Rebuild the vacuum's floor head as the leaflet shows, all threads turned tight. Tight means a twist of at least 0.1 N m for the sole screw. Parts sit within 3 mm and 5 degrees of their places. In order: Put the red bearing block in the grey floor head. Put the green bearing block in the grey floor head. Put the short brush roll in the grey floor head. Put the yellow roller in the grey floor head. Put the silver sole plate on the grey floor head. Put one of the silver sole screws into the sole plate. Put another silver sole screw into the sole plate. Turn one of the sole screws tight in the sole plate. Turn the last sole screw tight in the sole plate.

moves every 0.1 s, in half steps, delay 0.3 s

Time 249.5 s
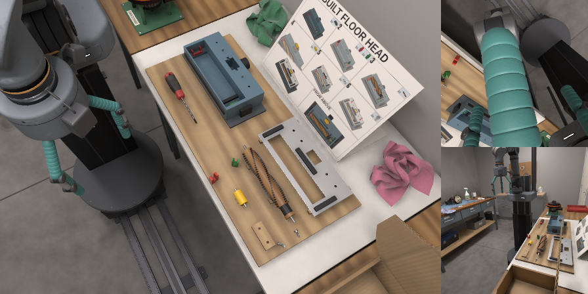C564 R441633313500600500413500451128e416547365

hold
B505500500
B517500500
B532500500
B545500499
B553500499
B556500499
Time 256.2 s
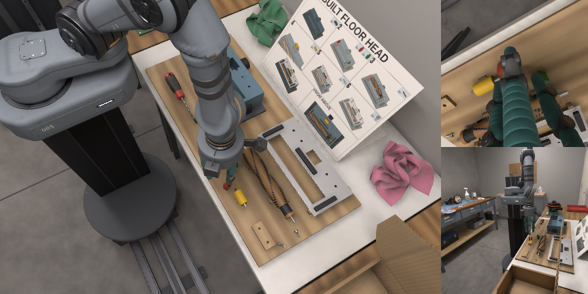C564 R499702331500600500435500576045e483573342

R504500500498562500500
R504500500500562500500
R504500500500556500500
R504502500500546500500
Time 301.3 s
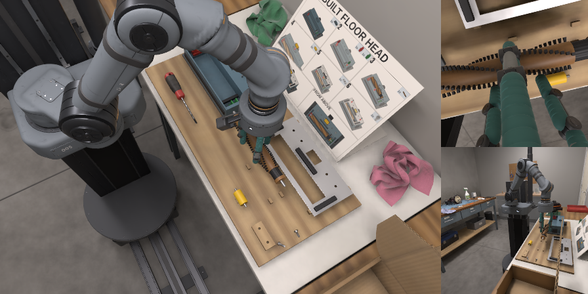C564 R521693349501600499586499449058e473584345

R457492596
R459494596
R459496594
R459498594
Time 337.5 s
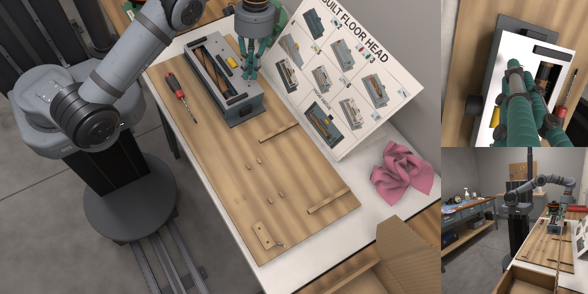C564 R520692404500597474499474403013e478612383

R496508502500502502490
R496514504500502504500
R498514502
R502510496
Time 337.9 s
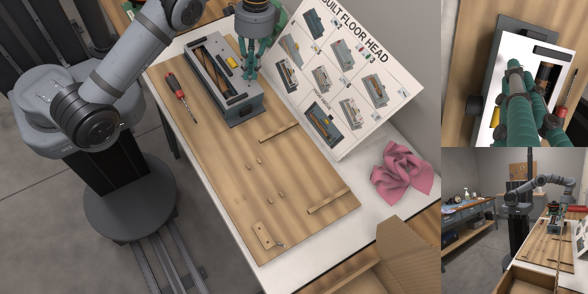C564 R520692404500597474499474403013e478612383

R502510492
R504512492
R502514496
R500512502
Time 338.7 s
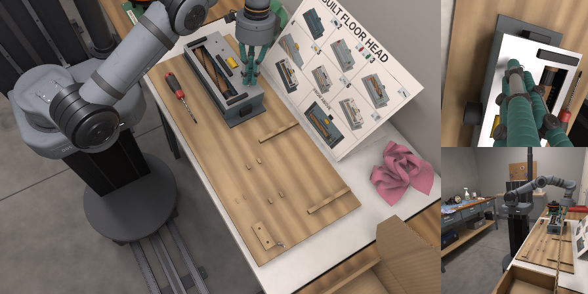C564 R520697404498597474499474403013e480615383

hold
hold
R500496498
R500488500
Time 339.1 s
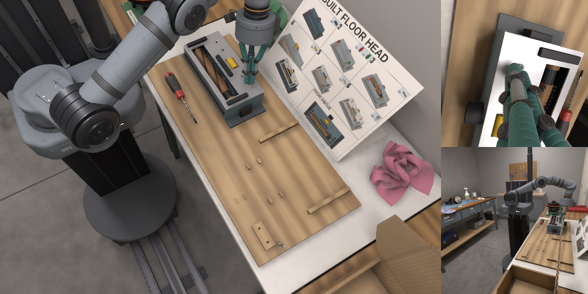C564 R520697404498597474498474403002e480615384

R500486502
R500488502500500500519
hold
R500498500
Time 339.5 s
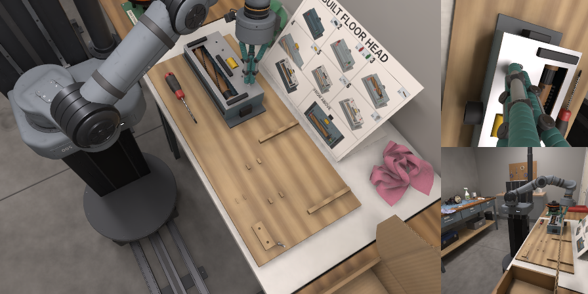C564 R520696404498596473498473404002e480614384

hold
hold
hold
hold
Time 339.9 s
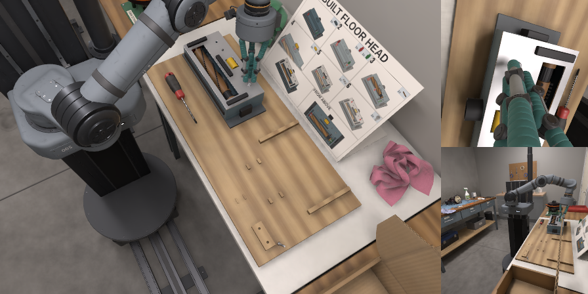C564 R520695404498596474498473404011e480614384

hold
R504478480502506498505
R508460456502516496500
R511460422504526492500
R515474402504536490500
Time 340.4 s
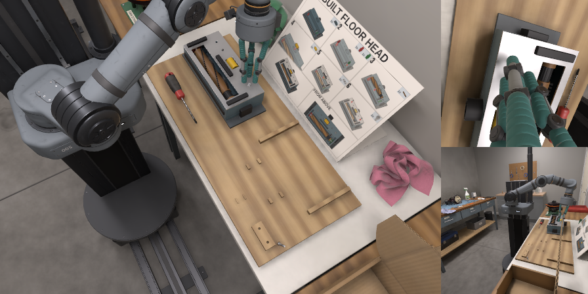C564 R520694404498596474498473404021e480614384

R517486390504544490500e489490418
R519496390506548490500
R519504390506552488500
R517508392506556488500
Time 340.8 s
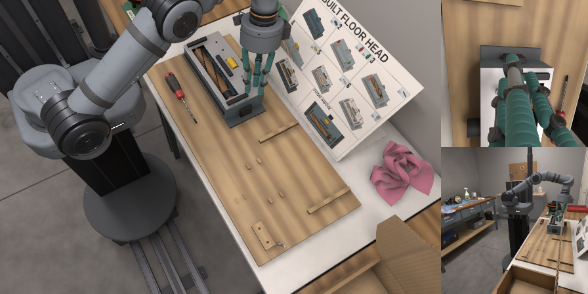C564 R523687389499597476479477405026e477608371

R517514390506560490500
R517516390506560490500
R519520390506562490500
R519522394508562490500e498526428
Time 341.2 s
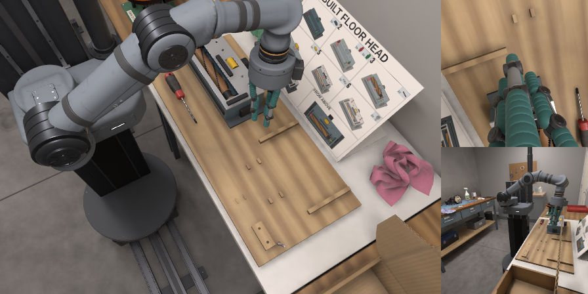C564 R527688362498598482438485423026e475607354

R519524394508562490500e498532428
R517526392506562492500
R517528394506560494500
R519530396506558494500
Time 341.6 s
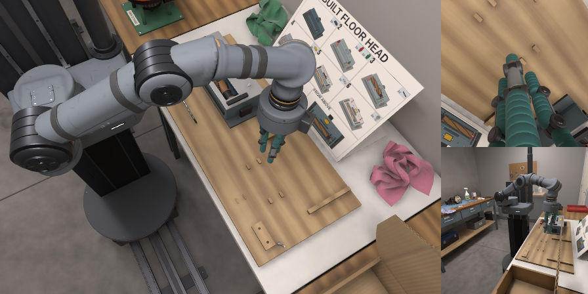C564 R531692342498599488412493454026e475611338

R519532394506556494500
R517534396506550494500
R517538396506546496500
R517538402504540498500
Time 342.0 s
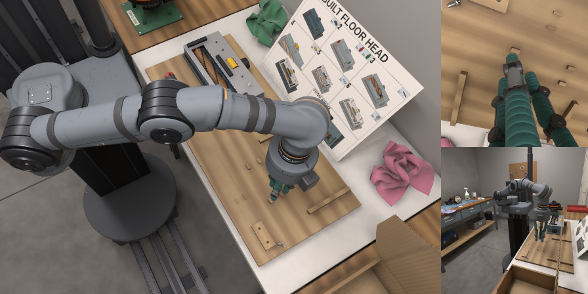C564 R535699316499600494400499503026e477618323

R515536418502530498500
R510530438502520498500
R506518466500510498500e510526482
R504506488
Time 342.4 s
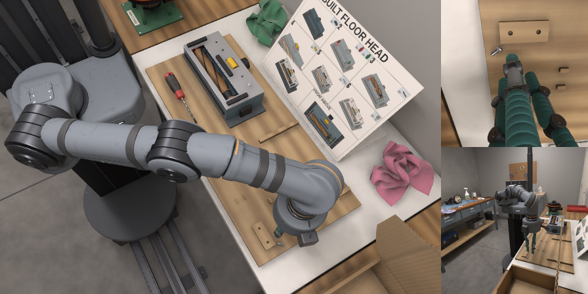C564 R539707294499600499407499536026e482626309

hold
hold
R498500502500500500500
hold
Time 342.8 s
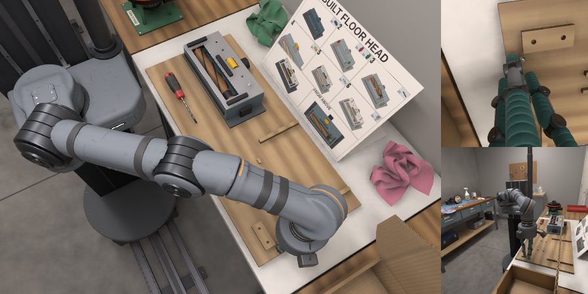C564 R540710287500600500409500542026e484631305

R500502500500502500490
R502512500500512500500
R502522498500518500500
R502524498500514500500
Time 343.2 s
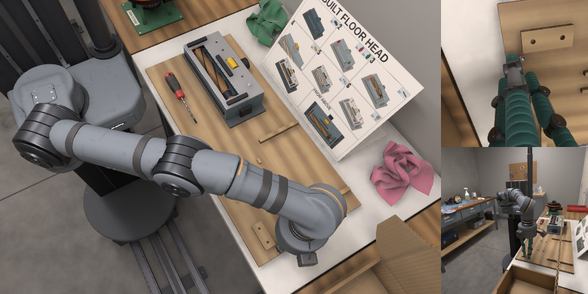C564 R540710288500600500409500542026e484631305

R500520500500508500500
R500518500
R500518500
R500512500
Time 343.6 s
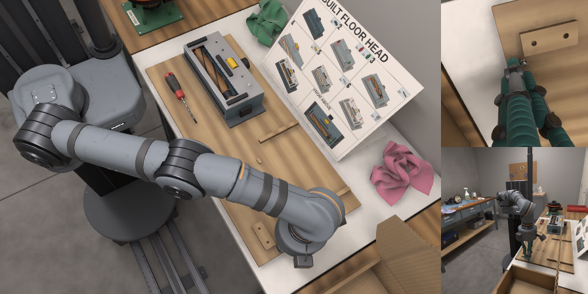C564 R540714287500600500414500551016e484634305

hold
R500504500
hold
hold
hold
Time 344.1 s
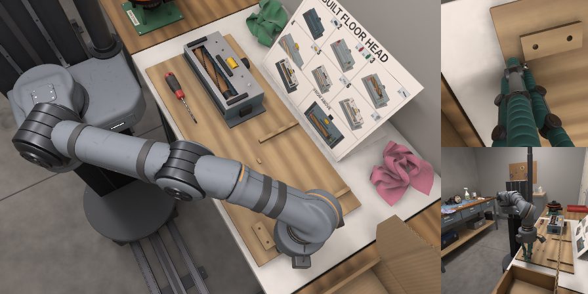C564 R540717287500600500415500552016e484636305

R500502500500500500491
hold
hold
hold
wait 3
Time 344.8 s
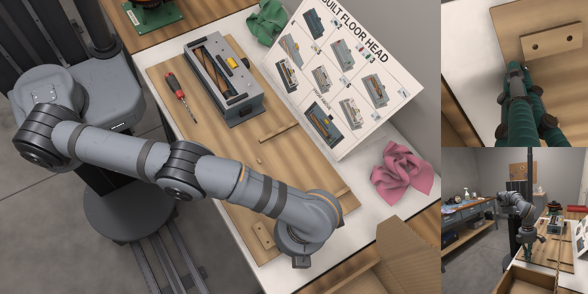C564 R540717287500600500415500552007e484636305

R500498500
R500496500
R500492500
R500490500
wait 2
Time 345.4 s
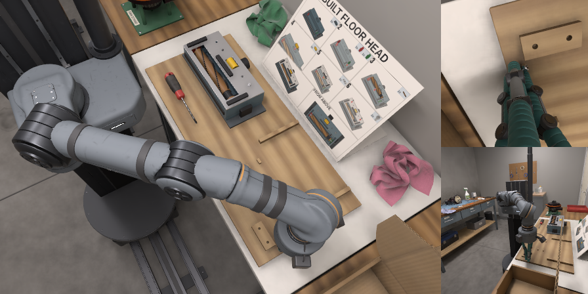C564 R540716287500600500415500552007e484635305

hold
R498482510500494500500
R492464524500486500500
R482460552500470500500
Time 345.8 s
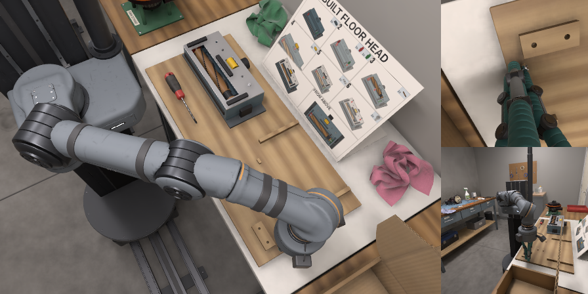C564 R540715287500600500415500552007e484634305

R471470578500456500500
R469482588500446500500e466472542
R469492584500442502500
R473498578502442502500
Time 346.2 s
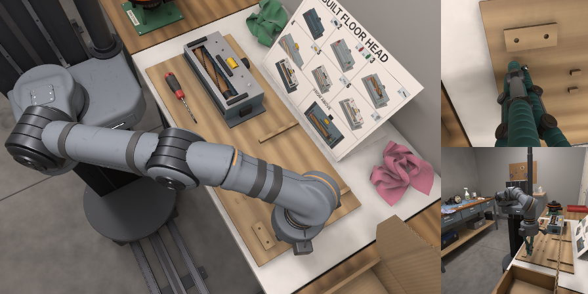C564 R537709295500600500407500537007e481629307

R473502576502442502500
R476502572502442500500
R476504570502442500500
R476504568500442500500
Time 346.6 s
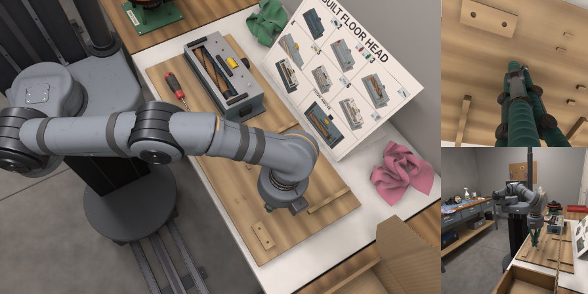C564 R531707313500600499400500495007e474623317

R476506570500442502500
R476506570500442502500
R476506572502442500500e484496536
R474510574502442500500
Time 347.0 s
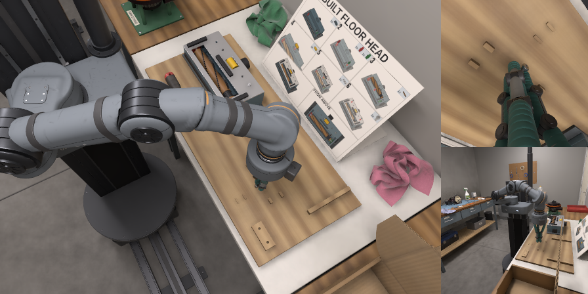C564 R525708328501600499412500453007e469619325

R471510576500442502500
R473510584500444502500
R471514588500448502500
R473512576502458500500
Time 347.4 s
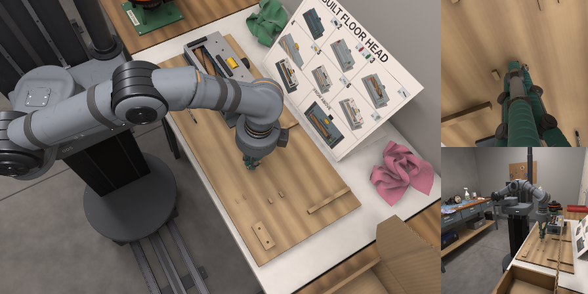C564 R520710344501600500441500419007e465618333

R478512558502472500500
R488514530500486500500
R496516510
R500518500
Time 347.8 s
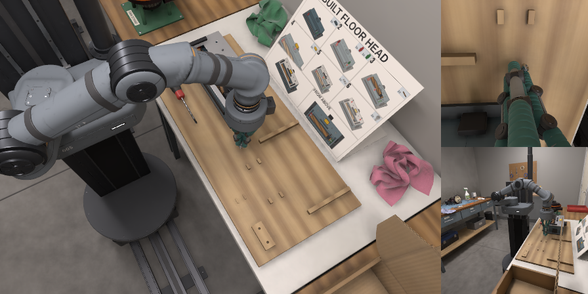C564 R514712360500600500471500404007e462616343

R500516498
R502510500
hold
R500500500
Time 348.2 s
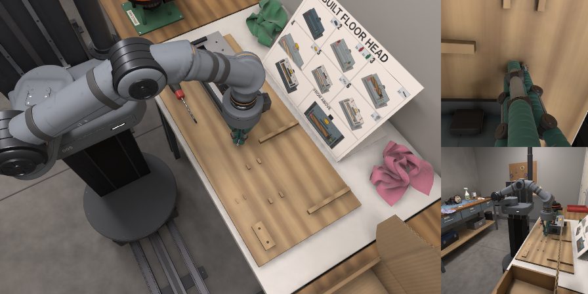C564 R513716364500600499477499403007e462618346

hold
hold
hold
R500500500500500500511
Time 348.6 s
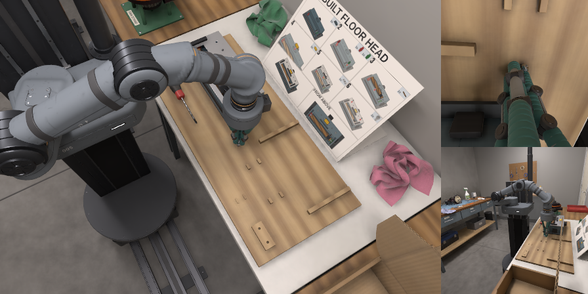C564 R513717364500600500477500403007e462618346

hold
hold
hold
hold
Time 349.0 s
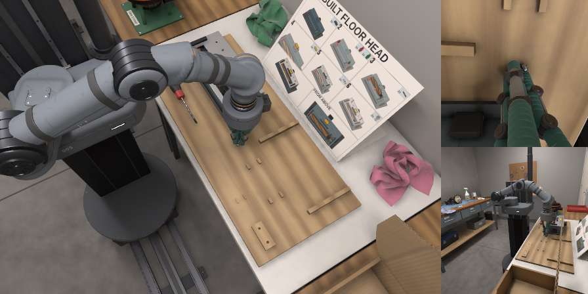C564 R513717364500600500477500403011e462618346

hold
hold
hold
hold
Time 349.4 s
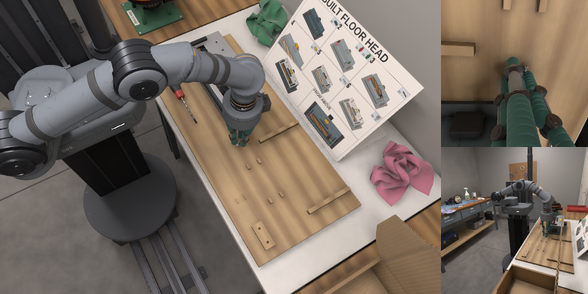C564 R513717364500600500477500403018e462618346

hold
R500484500502500500500
R498468498506500500513
R496472490522502494500
R492488482540504488500e448488438
